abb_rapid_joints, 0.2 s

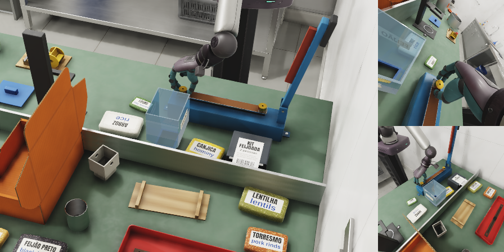R joints 14 53 4 80 135 -66 -51, 551 -223 923, -1 -2 -100, -43 -90 2, 28, tips 15 25 124, 24 67 125, 6 67 125, -10 43 56, -22 42 51. Torso joints 740. Base. Camera 1840 -242 2055, -70 2 -71, 0 100 4
MoveAbsJ [14.3,53.0,3.7,79.9,135.4,-65.6,-50.6], vmax, fine, tool0;
g_MoveTo 27.6;
Set_thumb [15.4,24.6,124.3];
Set_index [24.5,67.2,125.3];
Set_middle [5.8,67.1,125.1];
Set_ring [-10.1,43.0,55.7];
Set_little [-21.9,41.7,51.1];
Set_torso [740.3];
Set_base [0.0,0.0,0.0];

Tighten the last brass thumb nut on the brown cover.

MoveAbsJ [16.1,45.4,3.3,95.7,115.9,-41.7,-62.1], vmax, fine, tool0;
g_MoveTo 29.7;
Set_thumb [15.5,23.7,124.3];
Set_index [24.3,69.2,125.3];
Set_middle [5.8,68.9,125.1];
Set_ring [-10.0,41.0,59.7];
Set_little [-20.9,39.7,54.0];
Set_base [0.0,-0.1,0.0];
